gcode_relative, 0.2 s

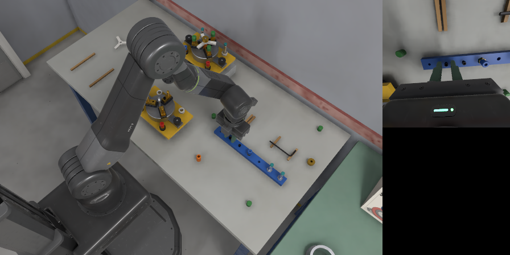R 517 -177 32, 0 0 -100, 0 -100 0, 22. Base. Camera 34 -464 1068, 35 35 -87, 69 -72 -1

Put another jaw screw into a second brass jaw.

G91 G1 X0.0 Y0.0 Z0.0 A-0.1 B-0.2 C0.3 S21.7
